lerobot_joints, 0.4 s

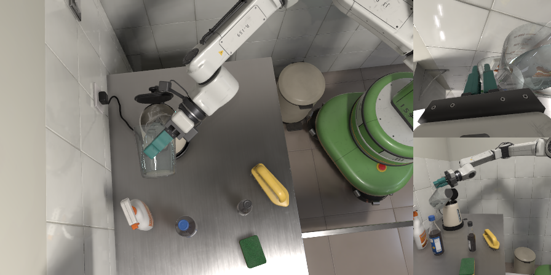R joints 78 96 -105 90 -127 1 113, 953 -255 343, 95 16 -28, -20 -38 -90, 12. Torso joints 549. Camera 941 -1 1249, -12 -23 -97, -85 53 -1
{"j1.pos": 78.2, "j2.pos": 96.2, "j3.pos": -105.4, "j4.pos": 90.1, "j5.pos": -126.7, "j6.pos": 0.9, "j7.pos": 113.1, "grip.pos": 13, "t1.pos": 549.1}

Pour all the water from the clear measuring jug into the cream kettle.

{"j1.pos": 80.0, "j2.pos": 95.2, "j3.pos": -105.7, "j4.pos": 89.1, "j5.pos": -125.1, "j6.pos": -4.2, "j7.pos": 114.8, "grip.pos": 0, "t1.pos": 549.3}
